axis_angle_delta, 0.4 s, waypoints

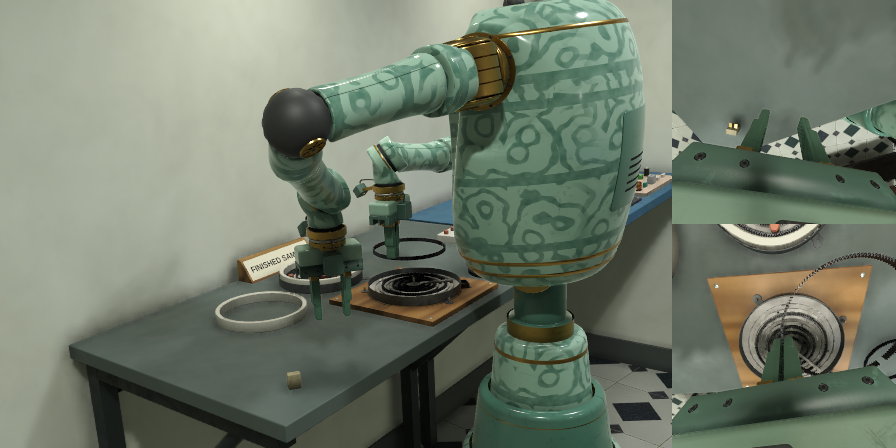R 337 -52 98, -1 1 -100, 0 -100 -1, 3. L 284 299 94, 1 -1 -100, -71 -70 0, 40. Base. Camera -381 1354 551, 51 -83 -23, -86 -51 -7

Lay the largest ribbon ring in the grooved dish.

right position: -3.4 6.9 -2.1; rotation: 0.17 0.02 -0.98 4.6; gripper: 0.3
left position: 0.0 0.0 0.0; rotation: 0.66 -0.04 0.75 0.1
base: -0.1 0.0 0.0
